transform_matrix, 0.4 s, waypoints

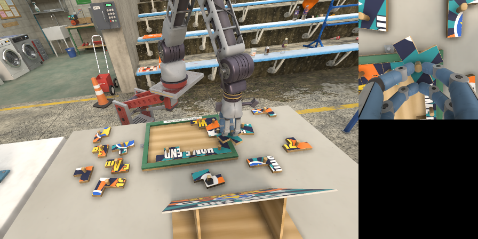R 736 -286 899, 0 1 -100, 58 -81 0, 8, tips 19 -12 146, 18 12 146, -18 6 144, -18 -5 144. Base. Camera 872 -768 1335, -48 63 -61, 83 55 -8
matrix: 0.813 0.583 0.003 0.736 0.582 -0.813 0.007 -0.286 0.006 -0.004 -1.000 0.899; gripper: 0.008; thumb: 0.019 -0.012 0.146; index: 0.018 0.012 0.146; middle: -0.018 0.006 0.144; ring: -0.018 -0.005 0.144
base: 0.000 0.000 0.000

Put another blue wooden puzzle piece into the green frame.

matrix: 0.469 0.883 -0.005 0.646 0.883 -0.469 0.009 -0.365 0.006 -0.008 -1.000 0.899; gripper: 0.000; thumb: 0.019 -0.001 0.142; index: 0.018 -0.003 0.140; middle: -0.018 -0.004 0.139; ring: -0.018 0.004 0.139
